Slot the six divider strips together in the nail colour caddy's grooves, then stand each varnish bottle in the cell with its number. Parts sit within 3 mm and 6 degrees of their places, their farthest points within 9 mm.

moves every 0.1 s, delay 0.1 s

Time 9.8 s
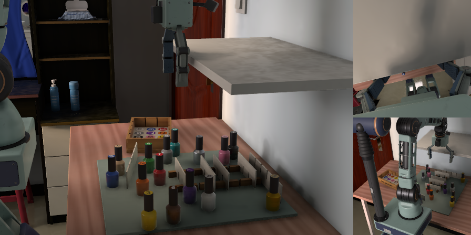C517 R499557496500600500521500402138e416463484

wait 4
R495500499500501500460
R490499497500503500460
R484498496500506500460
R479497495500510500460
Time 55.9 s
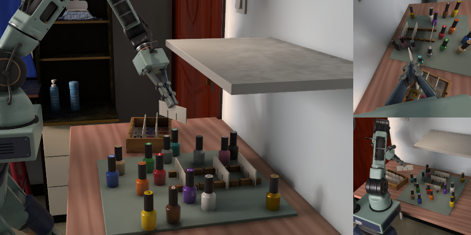C517 R496594584544573448424500436002e435487560

hold
hold
hold
hold
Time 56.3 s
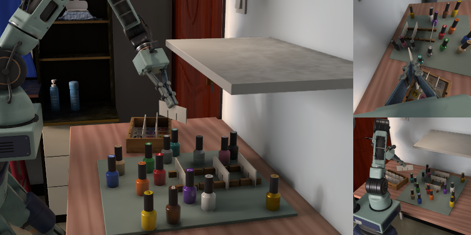C517 R496594584544573448424500436002e436486560

hold
B496504500
B488512500
B481521500
B476526500
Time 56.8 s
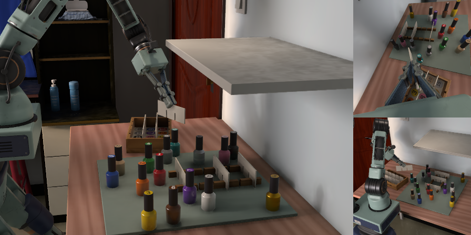C517 R491594588544573448423500436002e430486564

B475527500
B477524500
B483518500
B491509500
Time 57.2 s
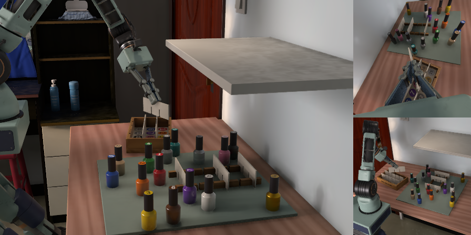C517 R479594596544573448424500436002e419486572

hold
hold
hold
hold
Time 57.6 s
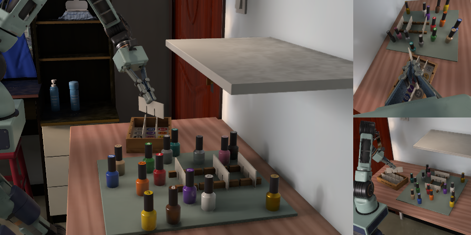C517 R478594596544573448424500436002e418486572

hold
hold
R504500499500498500500
R512498497500494500500
R519497495500489500500e493493493
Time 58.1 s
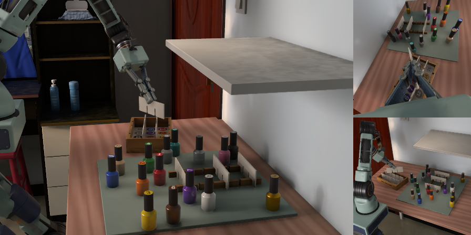C517 R481593596546573450426500433002e418486571

R523496494500484500500e487489492
R522494495501480500500e483486490
R519495496501477500500e479484489
R511498497500476500500e475485491
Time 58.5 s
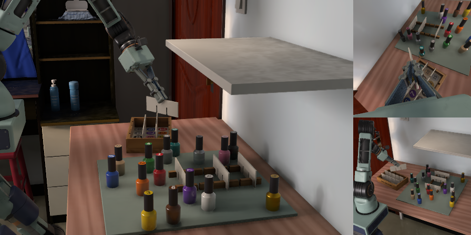C517 R489592594556574462444500417002e411480567

R501503497500474500500e472485493
R490508496500474500500e472486494
R482511495500479500500e477489495
R479512495500484500500e482493496
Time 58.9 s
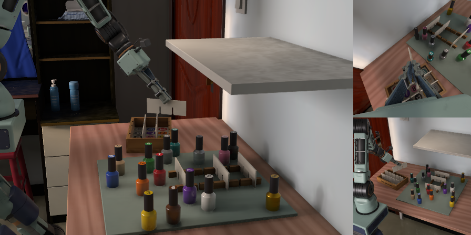C517 R488594592566574486479500402002e400474565

R481511495500488500500e488495497
R484510495500491501500e493497497
R486508495500493501500e495498497
R488507496500495500500e496498498
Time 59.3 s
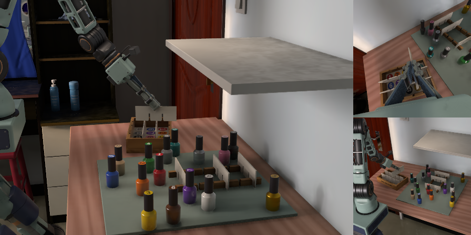C517 R480599590567574498496500400002e396473563

R491505497500496500500
R494503498
hold
hold
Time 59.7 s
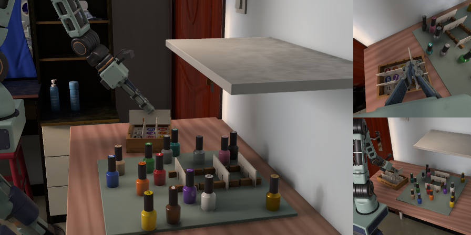C517 R476601589567574501501500400002e395472563

hold
R500500500500499500500
R500501500
R500503500
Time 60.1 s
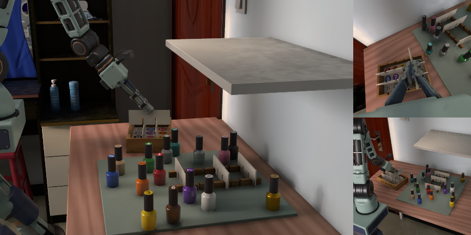C517 R477601589567574501502500400002e395473562

R501505500499500501500
R501506500
R500506500
R500505500500500501500
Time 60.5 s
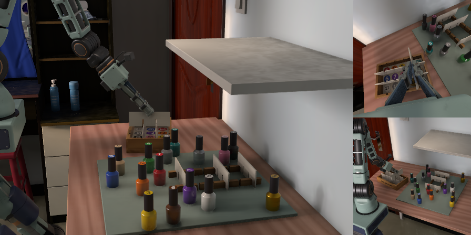C517 R477603589567575501502499400002e397474564

R501505500500499502500
R502505500500500502500
R501505500500500502500
R500505500
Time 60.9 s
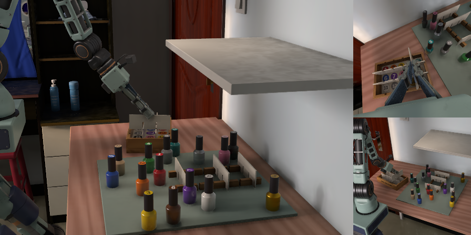C517 R477605589564577501502499400002e399474564

R500505500500500501500
R499505500
R499505501
R500504500
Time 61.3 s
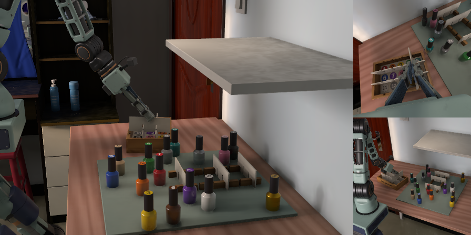C517 R477607589564577501502499400002e401475565

R502503500
R502503500
hold
R501502500500500499500
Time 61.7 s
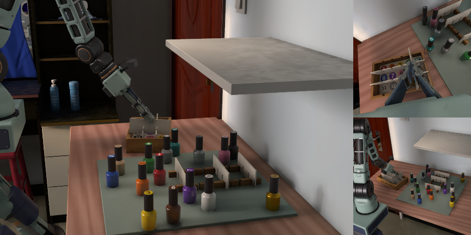C517 R477608589564577501503499400002e402476566

R500502500
R499503500500500498500
R499504500500500497500
R499505500500500497500
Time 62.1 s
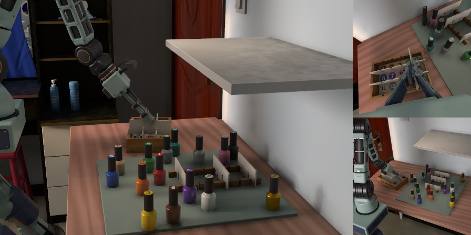C517 R477609589566575501502499400002e404477566

R499505500
R499505501
R499506500501500500500
R500506500
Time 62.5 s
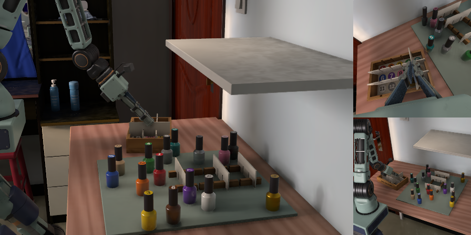C517 R477612589568574501502499400002e406478567

R500506500
R500506500
R500507500
R500506500
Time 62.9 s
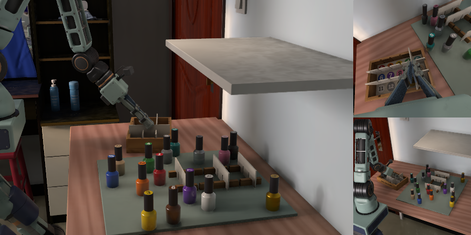C517 R477614589568574501502500400002e409480568

R500506500
R500506500
R500506501e509505499
R500506501e511505497
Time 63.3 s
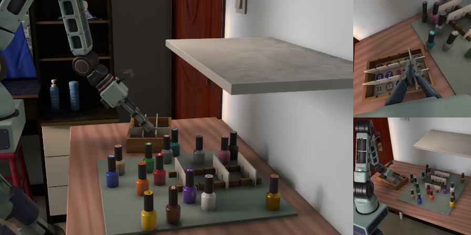C517 R477616589568574501502500400002e412481569

R501506500e510505497
R501505500e507504498
Re505503499
hold
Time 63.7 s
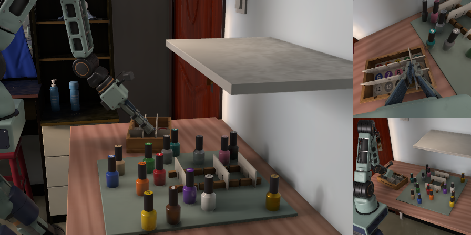C517 R477617589568574501502500400002e414482567

hold
R500502500500499500500
R500501501499499500510
R500500501499499500507
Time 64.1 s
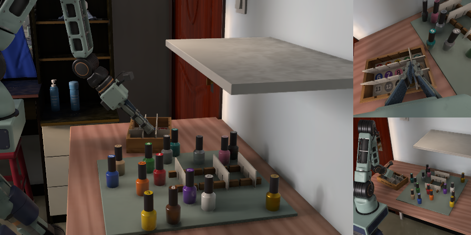C517 R477617589568573501503499400003e414482567

hold
hold
R500499499
R500493500
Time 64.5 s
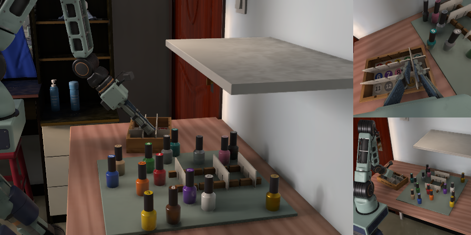C517 R476617589568574502504499400013e414482567

R501486499500501500500
R504482497501503500500
R509481494500505500508
R517482487500510499500
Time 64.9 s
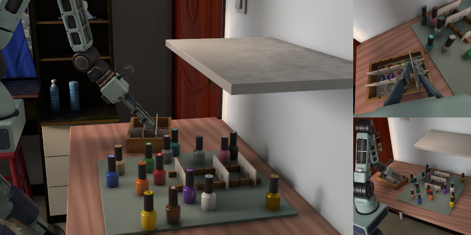C517 R478610587568574499499499400013e407478565

R525483481500514499500
R529487477500516500500
R531489476500518499500
R531492476500518499500
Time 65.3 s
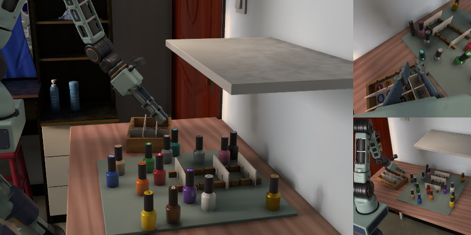C517 R490604578566573483476500403021e407478565

R531494475499517500500
R532496474499517500500
R533498474500518500500
R533499475500518500500
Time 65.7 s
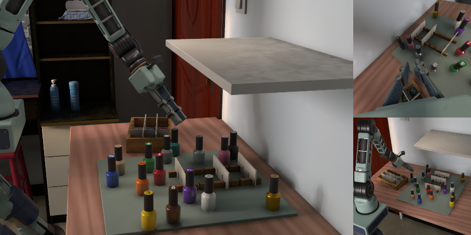C517 R504602567559573466451499413021e415482566

R532499475500517500500
R533500474500517500500
R533501474500517499500
R532502475500517499500
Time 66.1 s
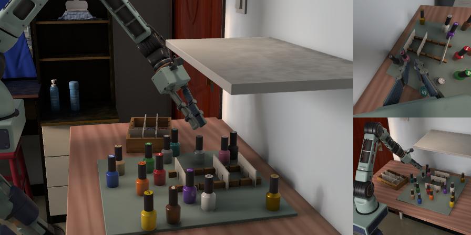C517 R519602556548573452430499429021e427490565

R533502475500518499500
R533503475500517500500
R532505475500517499500
R532507476500517499500
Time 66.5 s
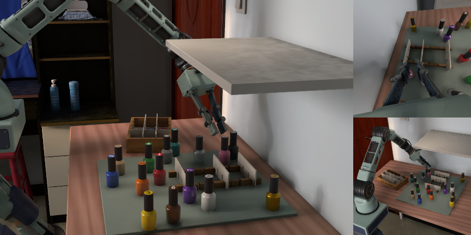C517 R533603545533573441413499450021e440504564

R531509478500517499500
R530511479500516499500
R528514480500514499500
R519513485500509499500
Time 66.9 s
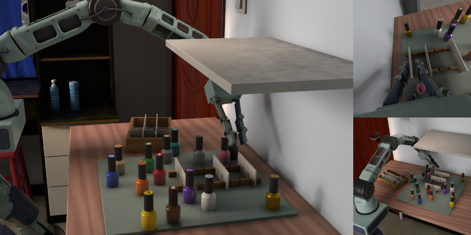C517 R546610535516574435403499475021e453527563

R511510491500505498500
R506504496500502498500
hold
R501500500
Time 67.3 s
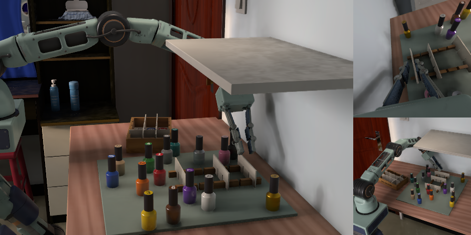C517 R548611533515574434402500478021e455535562

hold
hold
R501504498
R501509495
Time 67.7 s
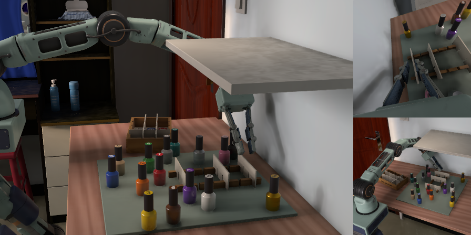C517 R548612533515574434402500478021e455535562

R501513494
R501514494
R501510496
R501506497
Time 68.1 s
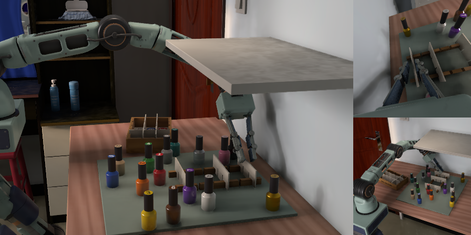C517 R549618530515574434402500478021e456538561

hold
hold
R500500500500500500479
hold
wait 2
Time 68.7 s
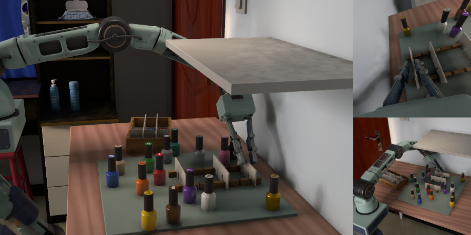C517 R549618530515574434402500478021e456539561

hold
hold
hold
hold
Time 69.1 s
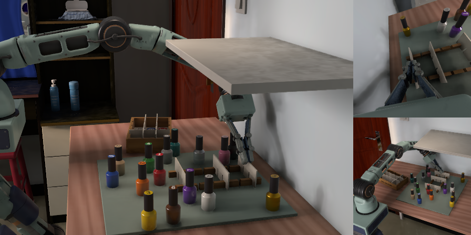C517 R549618530515574434402500478003e456539561

hold
hold
R501493500
R501484501
R501474503
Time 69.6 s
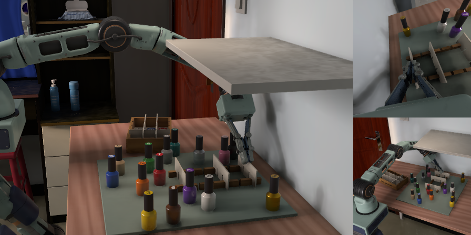C517 R549616530515574434403500478002e456537561

R500469506500499500500
R497467514500495500500
R496467524500492500500e487465505
R494469533500489500500e485465507
